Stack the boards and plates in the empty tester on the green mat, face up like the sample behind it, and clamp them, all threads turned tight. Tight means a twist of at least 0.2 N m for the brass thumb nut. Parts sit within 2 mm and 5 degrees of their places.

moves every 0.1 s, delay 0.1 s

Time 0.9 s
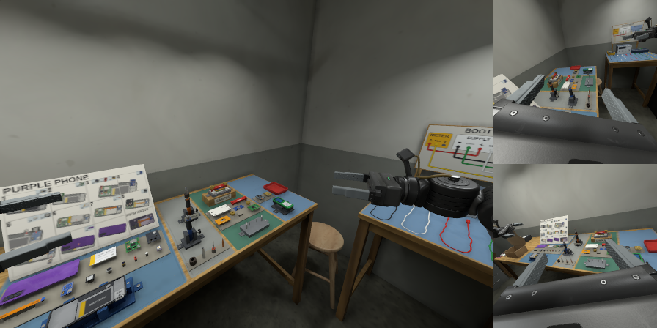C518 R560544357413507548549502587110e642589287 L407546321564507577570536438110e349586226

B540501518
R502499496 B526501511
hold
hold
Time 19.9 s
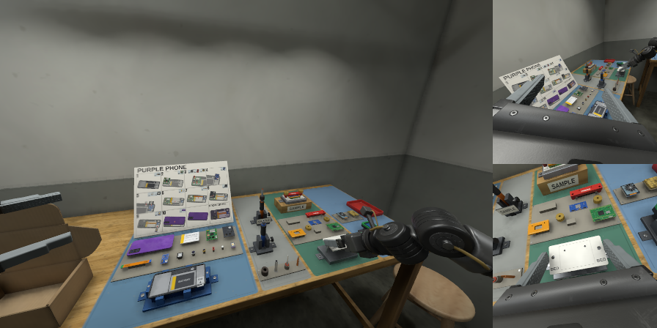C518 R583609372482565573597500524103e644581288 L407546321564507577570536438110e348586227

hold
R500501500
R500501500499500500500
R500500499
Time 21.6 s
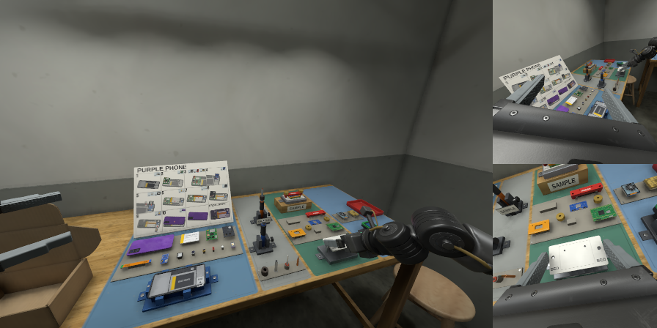C518 R583609372482565573597500524103e644578288 L407546321564507577570536438110e348585227

R498499500499499500500
R497501500
R498503501
R500505501
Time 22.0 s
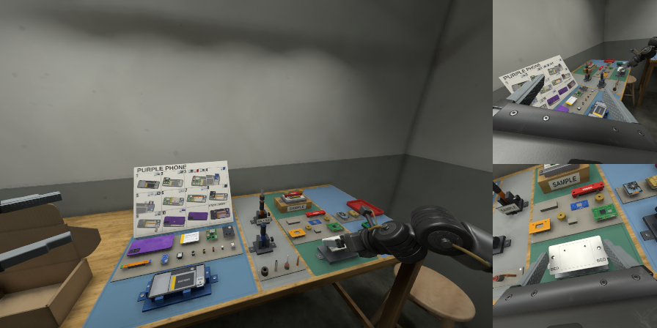C518 R582609371481566572597500525103e644577289 L407546321564507577570536438110e348585227

R500505500
R500505500
R500506500
R500506500
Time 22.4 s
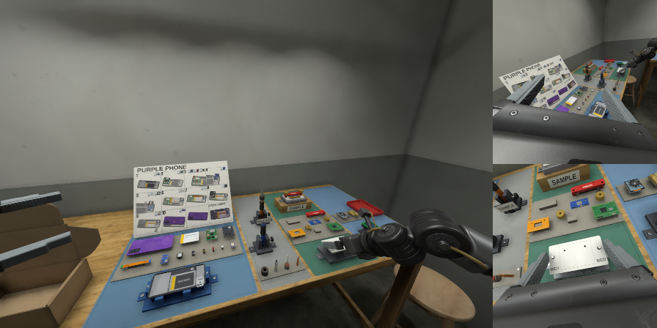C518 R582611372481566572597500525103e644578288 L407546321564507577570536438110e348585227

R500506500
R500505500
R500506499
R500506499
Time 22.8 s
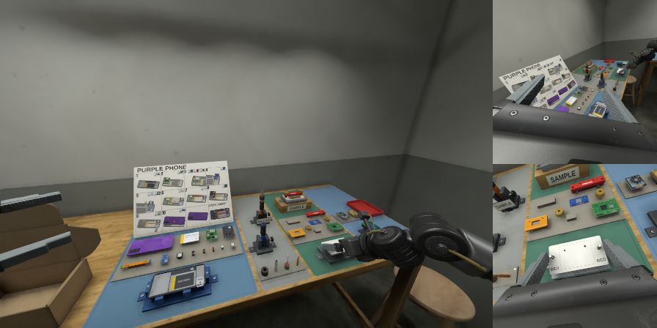C518 R582613372481566572597500525103e644580287 L407546321564507577570536438110e348585227

R500506500
R500505500
R500505500
R500506500
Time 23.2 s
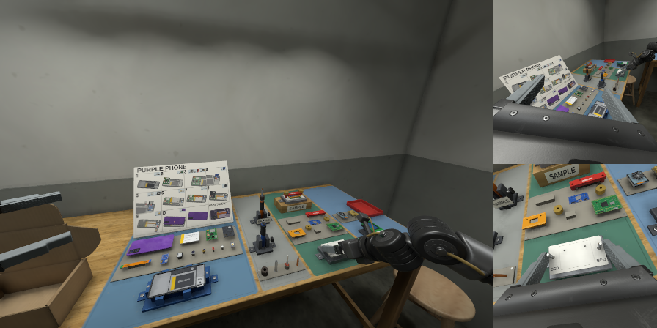C518 R582616372481566572597500525103e644581286 L407546321564507577570536438110e348585227

R500506500
R500504500
hold
hold
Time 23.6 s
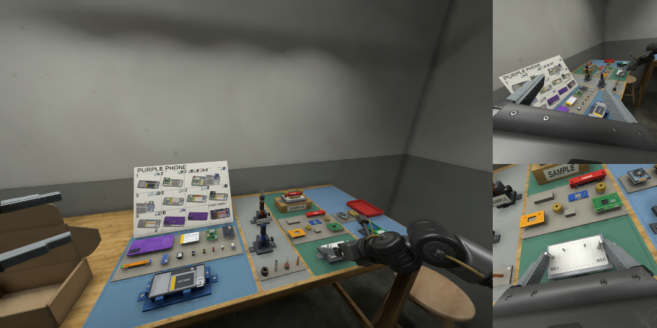C518 R582617372481566573597500525103e644583286 L407546321564507577570536438110e348585227

R500501500500500500510
hold
hold
hold
hold
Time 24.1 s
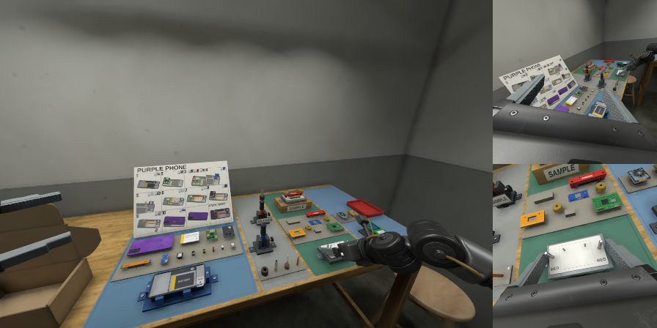C518 R582617372481566573597500525110e644583286 L407546321564507577570536438110e348585227

hold
R500489500
R500478503
R498471517
R498476532
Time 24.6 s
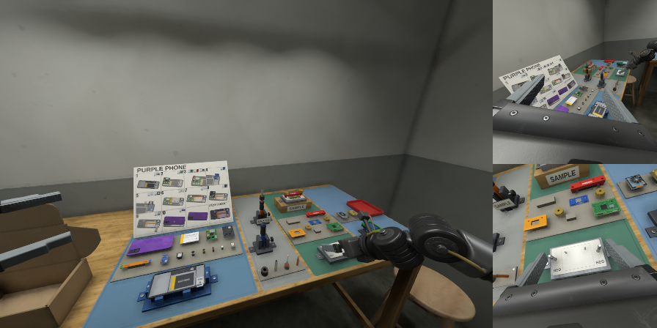C518 R582612372481566573597500525110e644580287 L407546321564507577570536438110e347585227

R510489544
R525503547501500500460
R536512546501500500460e501496501
R537513543502500500460
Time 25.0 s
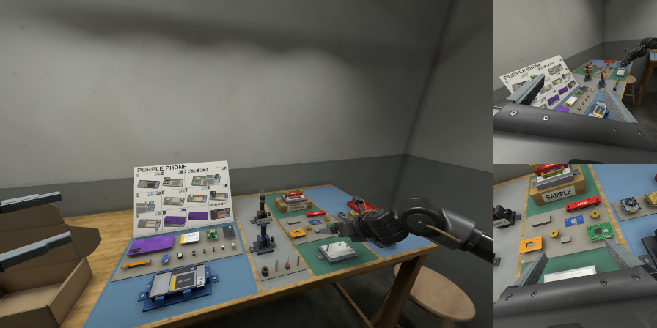C518 R587609388481566573597500525106e644570294 L407546321564507577570535438110e348585227

R531511535502500500469
R522508525
R512504512
R505502504
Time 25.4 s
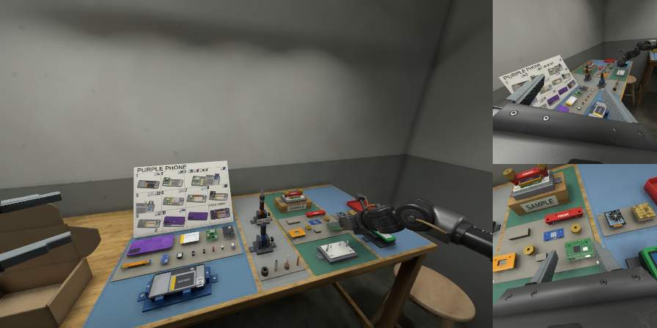C518 R598613401481565574597500525068e643567296 L407546321564507577570535438110e348585227

R501500500
R500500500
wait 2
R500505500
R500510500
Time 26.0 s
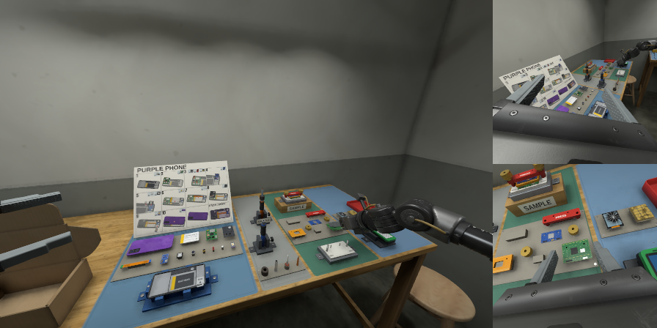C518 R598613401481565574597500525068e643566296 L407546321564507577570536438110e348585227

R500514500
R500512500
R500508500
hold
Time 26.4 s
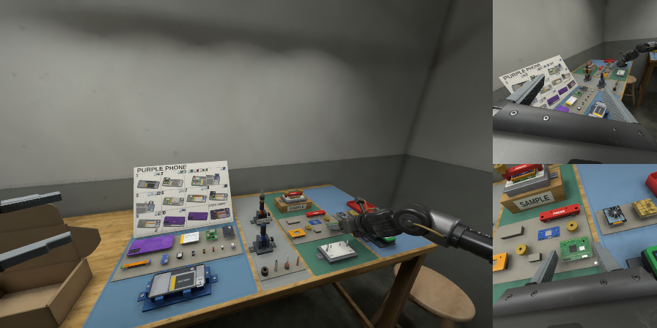C518 R598617401481565574597500525068e643566296 L407546321564507577570536438110e348585227

hold
hold
R500500500500500500486
hold
hold
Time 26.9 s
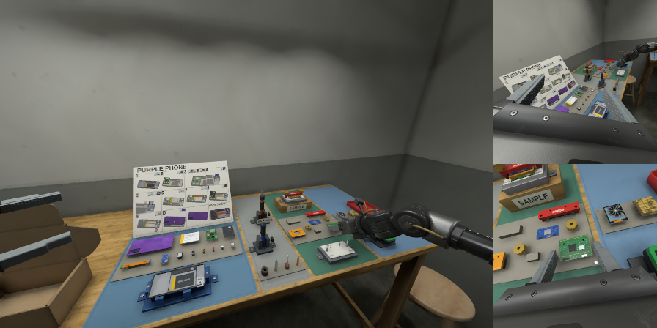C518 R598618401481565574597500525067e643566296 L407546321564507577570536438110e348585227

hold
hold
hold
R500499500500500500490
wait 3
R500491500
R499481498
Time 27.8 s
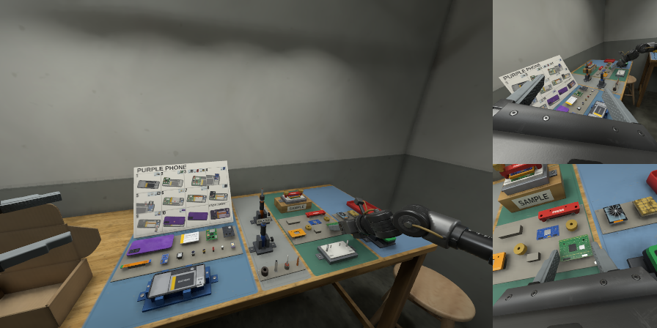C518 R598618402481565574597500525061e643566296 L407546321564507577570536438110e348585227

R496470492
R492467483
R487475470
R482487459
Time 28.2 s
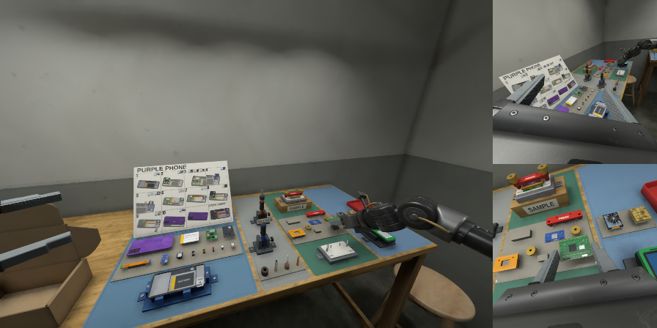C518 R597609399481564574597500525061e643568295 L407546321564507577570536438110e348585227

R478497452
R477500451e502520485
R478502453e502513487
R481502457e504504488
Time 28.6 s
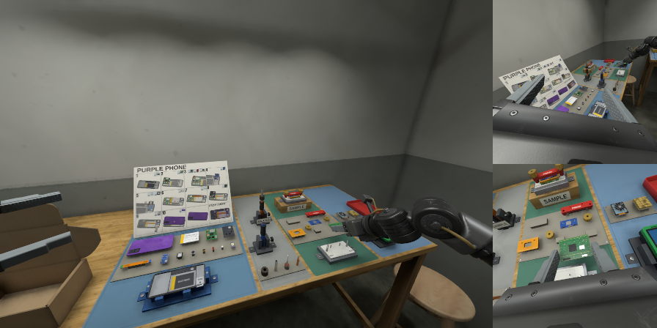C518 R589605382481564574597499525061e644578289 L407546321564507577570536438110e347586227

R485505467e505499490
R490508478e503498493
R494507489
hold
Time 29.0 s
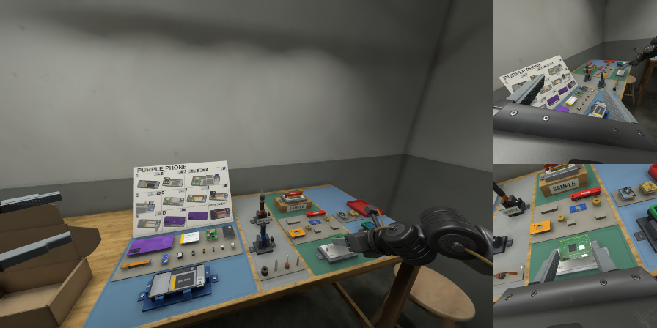C518 R584607369481564574597499525061e645579286 L407546321564507577570536438110e348585227

hold
R500500500
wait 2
R500501500
R500503500
R500505500
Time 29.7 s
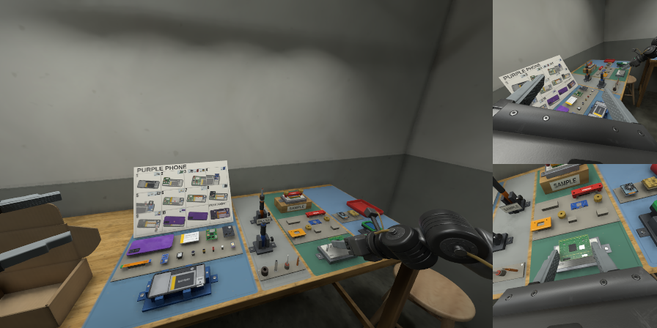C518 R583607368481565574597500525061e645579285 L407546321564507577570536438110e348585227

R500506500
R500506500
R500505500500501501500
R500505500
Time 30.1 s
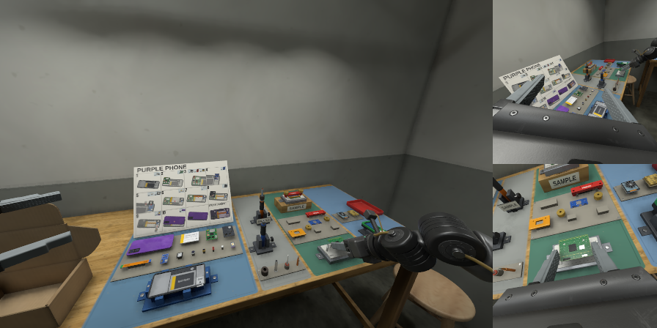C518 R583610368481565574597500525061e645580284 L407546321564507577570536438110e348585227

R500505499
R500506499
R500506500
R500506500
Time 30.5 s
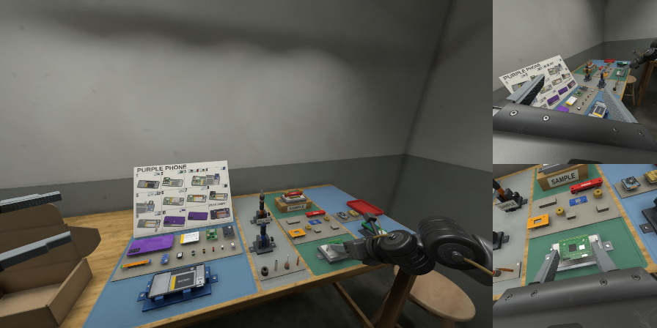C518 R583612368481564574597500524061e645582283 L407546321564507577570536438110e348585227

R500505500
R500505500
R500505500
R500506500
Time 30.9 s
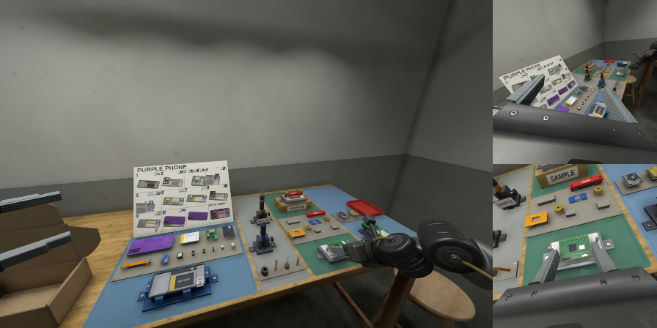C518 R583614368481564574597500524061e645583282 L407546321564507577570536438110e348585227

R500506500
R500505500
hold
hold
